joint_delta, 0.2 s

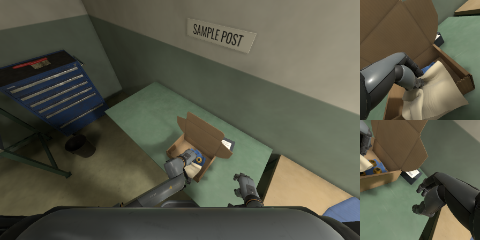R joints -44 68 -42 124 -56 -52 119, 239 -286 156, 17 -4 -99, 94 -30 17, 36, tips 17 20 124, 26 73 125, 6 73 125, -15 73 121. L joints -3 18 -60 96 -16 -37 32, 381 -68 99, 11 -10 -99, -75 64 -15, 0, tips 12 -37 124, 24 -51 125, 6 -54 126, -13 -48 121. Torso joints 887. Base. Head 0 52. Camera 125 0 835, 61 0 -79, 0 -100 0

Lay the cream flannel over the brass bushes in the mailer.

R500500500500500500500501t500499500i500500500m500500500r500500500 L505480506466485526506500t510463481i498520490m500514493r500500500 B500500500
